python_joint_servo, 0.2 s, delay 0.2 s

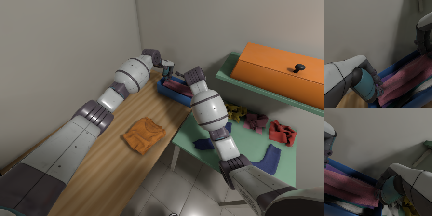R joints 38 16 -13 104 -15 -95 55, 744 -301 114, 13 -4 -99, 66 -74 12, 0, tips 24 55 150, 29 77 154, 6 70 155. L joints 73 4 -50 57 51 -56 -9, 891 -148 117, 2 -11 -99, -71 70 -9, 0, tips 22 -37 153, 30 -58 154, 6 -56 152. Torso joints 525. Base. Head -7 51. Camera 156 -8 694, 62 -8 -78, -12 -99 0
right.servo_j([0.663, 0.272, -0.219, 1.815, -0.269, -1.657, 0.965])
right.gripper.move(0.000)
right.move_thumb(0.024, 0.055, 0.150)
right.move_index(0.029, 0.077, 0.154)
right.move_middle(0.006, 0.070, 0.155)
left.servo_j([1.277, 0.068, -0.865, 0.986, 0.897, -0.981, -0.151])
left.gripper.move(0.000)
left.move_thumb(0.022, -0.037, 0.153)
left.move_index(0.030, -0.058, 0.154)
left.move_middle(0.006, -0.056, 0.152)
torso.move(0.525)
base.move(0.000, 0.000, 0.000)
head.move(-0.122, 0.894)

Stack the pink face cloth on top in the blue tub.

right.servo_j([0.660, 0.272, -0.219, 1.812, -0.269, -1.655, 0.966])
right.move_thumb(0.026, 0.080, 0.138)
right.move_index(0.029, 0.056, 0.146)
right.move_middle(0.007, 0.057, 0.148)
left.servo_j([1.421, -0.041, -0.959, 0.716, 0.972, -1.125, -0.174])
left.move_thumb(0.025, -0.071, 0.140)
left.move_index(0.028, -0.038, 0.143)
left.move_middle(0.007, -0.049, 0.148)
torso.move(0.526)
